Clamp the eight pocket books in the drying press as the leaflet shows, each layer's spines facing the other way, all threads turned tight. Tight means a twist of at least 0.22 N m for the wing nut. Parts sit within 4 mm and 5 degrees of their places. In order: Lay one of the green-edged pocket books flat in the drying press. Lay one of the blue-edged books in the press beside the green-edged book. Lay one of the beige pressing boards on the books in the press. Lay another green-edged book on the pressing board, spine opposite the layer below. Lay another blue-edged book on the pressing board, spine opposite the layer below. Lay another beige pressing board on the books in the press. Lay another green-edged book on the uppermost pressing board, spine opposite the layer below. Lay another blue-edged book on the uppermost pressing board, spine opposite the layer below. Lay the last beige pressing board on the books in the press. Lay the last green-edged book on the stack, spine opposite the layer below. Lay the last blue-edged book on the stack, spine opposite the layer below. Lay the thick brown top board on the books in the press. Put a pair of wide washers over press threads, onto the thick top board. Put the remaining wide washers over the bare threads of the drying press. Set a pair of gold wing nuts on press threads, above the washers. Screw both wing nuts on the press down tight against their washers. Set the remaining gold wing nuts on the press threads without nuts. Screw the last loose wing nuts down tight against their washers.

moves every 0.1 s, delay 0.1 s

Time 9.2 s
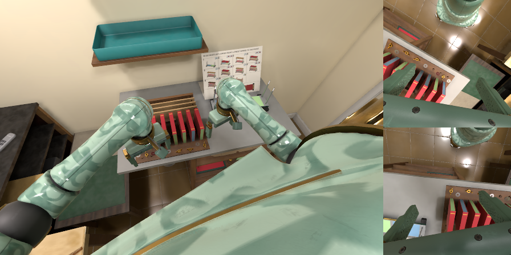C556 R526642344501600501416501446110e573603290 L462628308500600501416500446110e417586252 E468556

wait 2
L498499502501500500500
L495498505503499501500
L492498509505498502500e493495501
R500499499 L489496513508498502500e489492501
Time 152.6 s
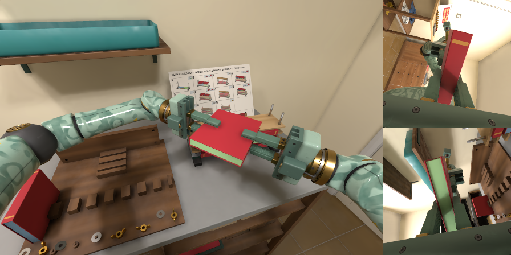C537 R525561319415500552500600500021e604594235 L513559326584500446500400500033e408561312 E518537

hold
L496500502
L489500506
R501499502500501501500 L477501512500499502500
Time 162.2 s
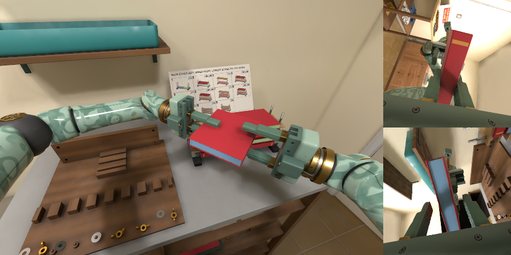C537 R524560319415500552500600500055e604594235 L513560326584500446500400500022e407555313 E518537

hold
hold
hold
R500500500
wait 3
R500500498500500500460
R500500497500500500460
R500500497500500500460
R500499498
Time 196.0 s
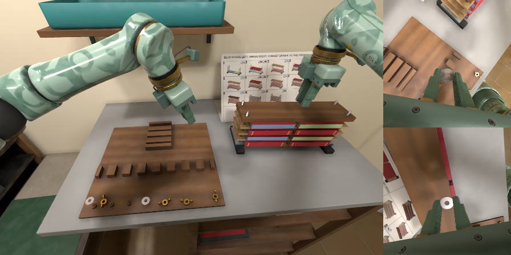C542 R583571356500600500501500400021e601540290 L495571337533593517550498413023e413540300 E500542

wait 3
L499500499
hold
hold
L500499499
hold
B502494500
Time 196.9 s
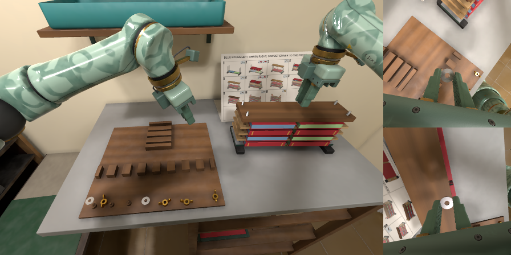C542 R583571356500600500501500400021e600540290 L495571337533593517550498413023e412540300 E500542

B506484500
B511473501
B515463500
B517457500
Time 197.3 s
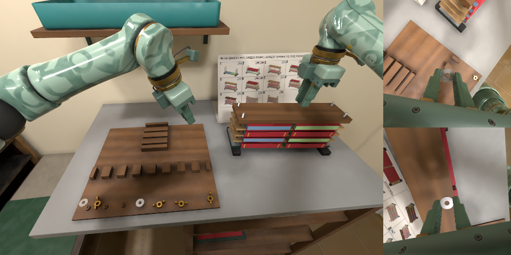C542 R583571356501600501501501400021e601540291 L495571337533593517550498413023e413540300 E500542

B519452501
B520450501
B519451500
B517456500
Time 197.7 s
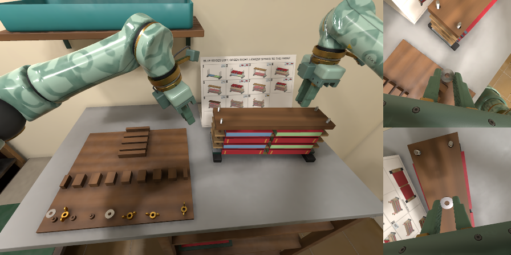C542 R583571356500600500501500400021e601540290 L495571337533593517550498413023e413540300 E500542

B515462500
B511472500
B507483500
hold
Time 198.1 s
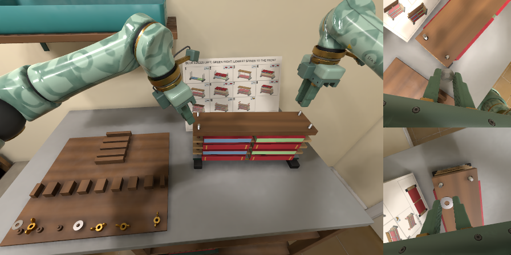C542 R583571356500600500501500400021e600540290 L494571337533593517550498413023e412540299 E500542

hold
hold
hold
hold
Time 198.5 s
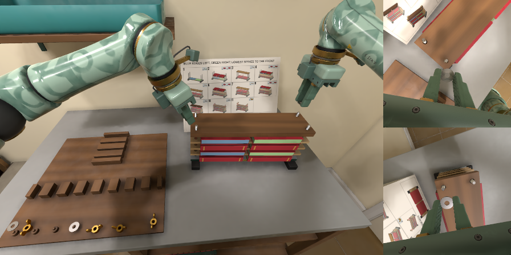C542 R583571356500600500501500400021e601540290 L495571337533593517550498413023e413540300 E500542

hold
hold
R501503500 L502503501
R503508501 L505508503499500499500
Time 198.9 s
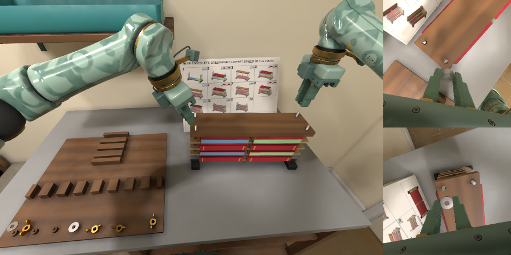C542 R583571356500600500501500400021e601540290 L495571337533593517550498413023e413540300 E500542

R504515502 L509514506497500498500
R505518502 L511517508497500498500
R505516502 L509515507498500498500
R504510501 L506510504
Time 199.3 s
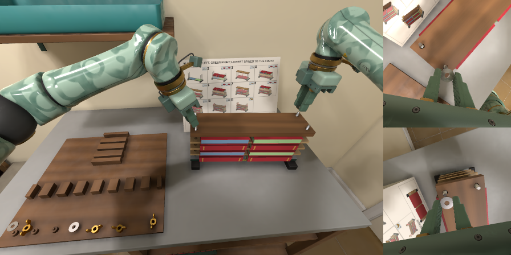C542 R585577357500600500501500400021e601543290 L498576339535593514550494413023e416544300 E500542

R501505500 L502504502500500499500
hold
hold
R500499499
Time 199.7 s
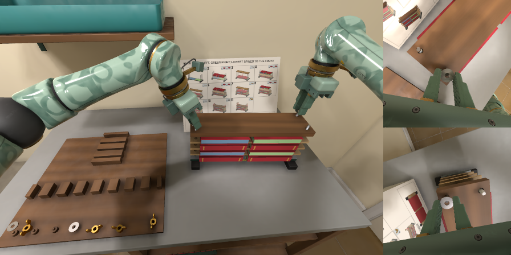C542 R586580358500600500501500400021e601545290 L499579341536592513550493413023e417546301 E500542

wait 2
L501499500
R501499500
hold
R500499499
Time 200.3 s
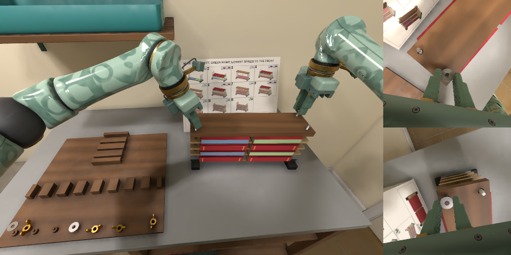C542 R586580358500600500501500400021e601545290 L500579341536592513550493413023e417546301 E500542

hold
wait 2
R500500500 L500500499
R500501500 L500501499
R500502499 L500503499
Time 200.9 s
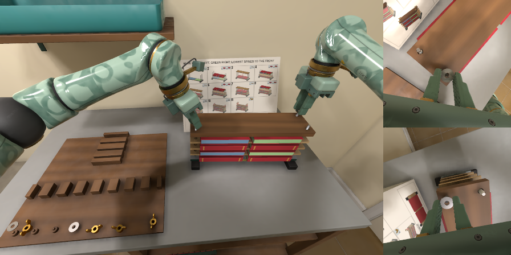C542 R586580358500600500501500400021e601545290 L500579341536592513550493413023e417546301 E500542

R500503499 L500503499
R500505499 L500503499
R500505499 L500503500
R500505500 L500503500
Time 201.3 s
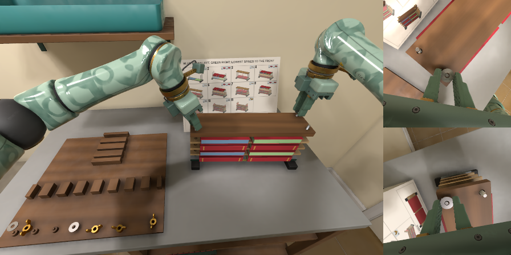C542 R586581358500600500501500400021e601546290 L500580341536592513550493413023e417546301 E500542

R500504500 L500502499
R500503499
hold
hold
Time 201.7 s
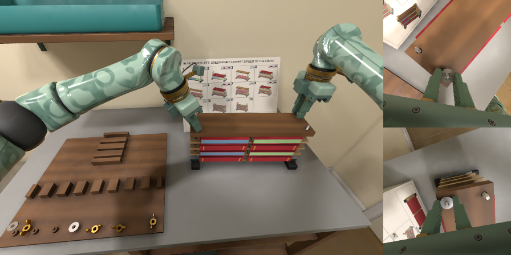C542 R586584358500600500501500400021e601547289 L500581341536592513550493413023e417547301 E500542

R499499500500500500511 L500499499500500500510
L500499500500500500509
R500499499
hold
